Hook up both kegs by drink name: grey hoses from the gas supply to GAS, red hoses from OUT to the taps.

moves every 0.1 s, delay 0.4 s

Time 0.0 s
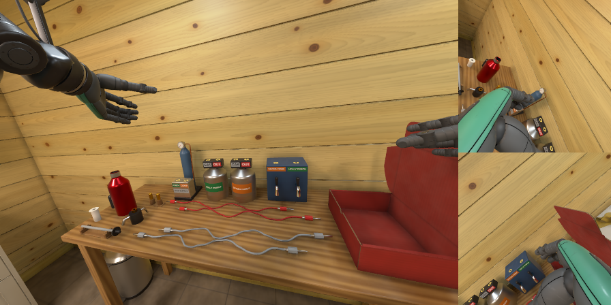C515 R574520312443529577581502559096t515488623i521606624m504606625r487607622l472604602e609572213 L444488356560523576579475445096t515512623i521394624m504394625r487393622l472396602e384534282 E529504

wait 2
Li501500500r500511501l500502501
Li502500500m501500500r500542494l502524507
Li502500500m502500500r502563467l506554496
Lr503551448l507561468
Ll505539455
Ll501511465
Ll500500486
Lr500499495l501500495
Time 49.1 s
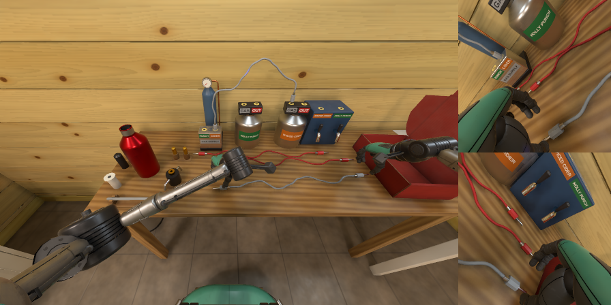C544 R635614349522597503493499600045t515517625i523577625m506577626r490540566l478539560e624555240 L494617335476597498509500400046t515483624i524423625m506423625r490460566l478460559e431587278 E500538

R484472511509512511500
R484472511509512511500
R484472511509512511500
R483472511509512512500
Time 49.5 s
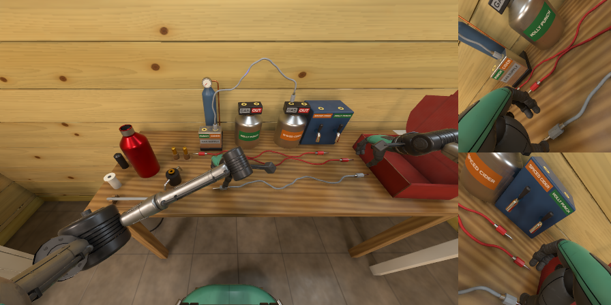C544 R630606353513599510505490599045t515517625i523577625m506577626r490540566l478539560e624554240 L494617335476597498509500400046t515483624i524423625m506423625r490460566l478460559e431587278 E500538

R483473511509512512500e500500502
R483474511510512511500
R482475511509512511500
R482475511509512511500
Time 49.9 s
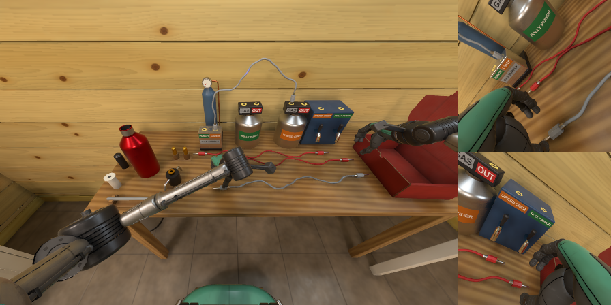C544 R622593359497597523527478594045t515517625i523577625m506577626r490540566l478539560e624554239 L494617335476597498509500400046t515483624i524423625m506423625r490460566l478460559e431587278 E500538

R481477511509512511500
R480478511509512511500
R479480512509512511500
R479481512509512511500
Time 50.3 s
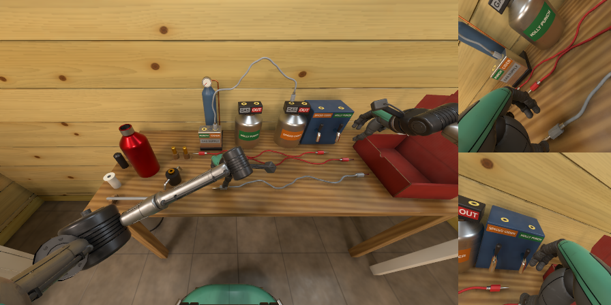C544 R614581364487592537547472584045t515517625i523577625m506577626r490540566l478539560e623556241 L494617335476597498509500400046t515483624i524423625m506423625r490460566l478460559e431587278 E500538

R478483512509512511500
R477485512510512511500
R476487512510512511500
R474488512509512511500
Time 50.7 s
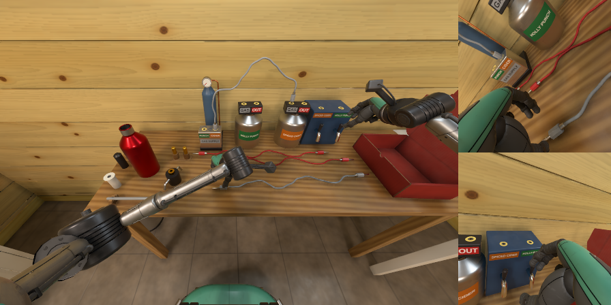C544 R606573369482585550563471572045t515517625i523577625m506577626r490540566l478539560e621561245 L494617335476597498509500400046t515483624i524423625m506423625r490460566l478460559e431587278 E500538

R473490513509512511500
R473492513509512511500
R472494513509512511500
R471494513509512511500e471512522
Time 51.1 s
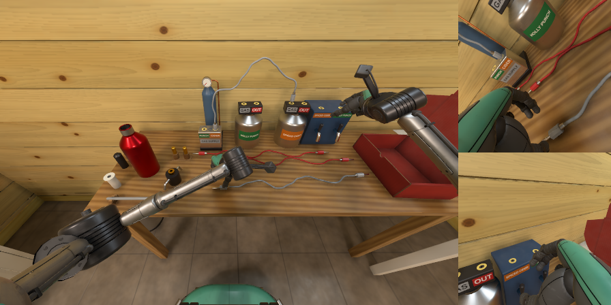C544 R597566374479573565579474555045t515517625i523577625m506577626r490540566l478539560e614570253 L494617335476597498509500400046t515483624i524423625m506423625r490460566l478460559e431587278 E500538

R471494513509512511500
R471494514509512511500
R473498517508512511500
R477501521508511510500
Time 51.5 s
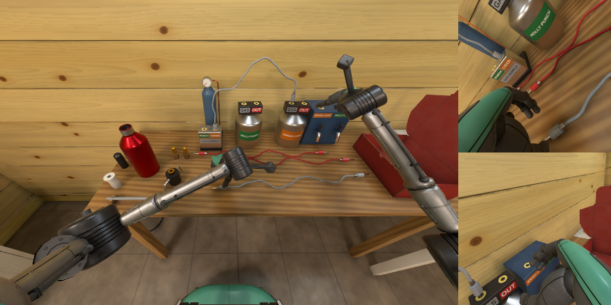C544 R585562380480560577591482537045t515517625i523577625m506577626r490540566l478539560e603578262 L494617335476597498509500400046t515483624i524423625m506423625r490460566l478460559e431587278 E500538

R484505522507509508500
R490507519505506505500
R496506513503503503500
hold
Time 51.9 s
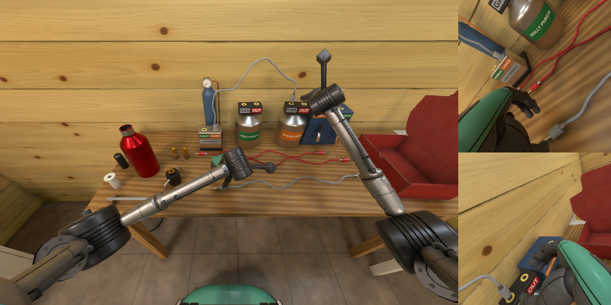C544 R573560389487546588598495517045t515517625i523577625m506577626r490540566l478539560e585582274 L494617335476597498509500400046t515483624i524423625m506423625r490460566l478460559e431587278 E500538

hold
hold
hold
R499502509t500506500i500495500m500494500
